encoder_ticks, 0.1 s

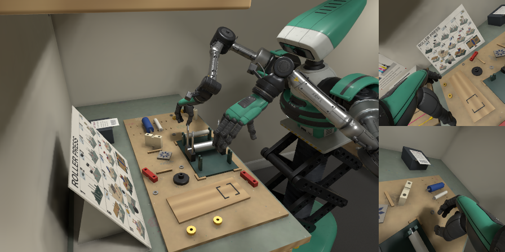R joints 135 28 -125 103 81 -92 131, 561 -175 897, 7 -4 -100, 45 -89 7, 27, tips 15 26 125, 24 68 125, 6 68 125, -10 40 65, -22 40 58. L joints 94 56 -49 108 67 -97 42, 558 236 1040, 0 0 -100, -100 0 0, 96, tips 15 12 123, 21 -106 124, 4 -106 125, -12 -107 122, -28 -104 102. Torso joints 160. Base. Camera 898 767 1415, -31 -82 -47, -94 35 1
3589,2371,630,3219,2968,1003,3544,27,15,26,125,24,68,125,6,68,125,-10,40,65,-22,40,58,3116,2682,1487,3277,2808,947,2524,96,15,12,123,21,-106,124,4,-106,125,-12,-107,122,-28,-104,102,160,0,0,2048

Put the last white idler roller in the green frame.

3589,2516,609,3294,2787,1124,3353,27,15,26,125,24,68,125,6,68,125,-10,40,65,-21,40,59,3115,2681,1486,3277,2806,947,2525,96,15,12,123,21,-106,124,4,-106,125,-12,-107,122,-28,-104,102,161,0,0,2048
